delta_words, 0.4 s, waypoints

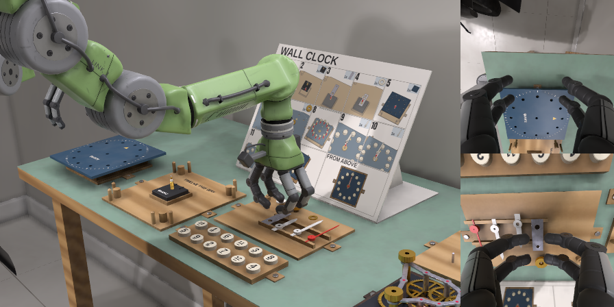R 62 563 1194, 0 100 0, -65 0 76, 20, tips 18 -18 130, 18 18 131, -18 18 130, -18 -18 130. L -414 493 1638, 0 100 0, 76 0 65, 80, tips 18 48 147, 18 -48 147, -18 -48 147, -18 47 147. Base. Camera 588, -2 35 94, 100 6 0

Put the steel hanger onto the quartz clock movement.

R down 4 away 1 tipaway 0 open 1t500500500i500501500m500500500r500499500 L right 0 tipaway 0 open 1t500500500i500500500m500500500r500500500 B501499500
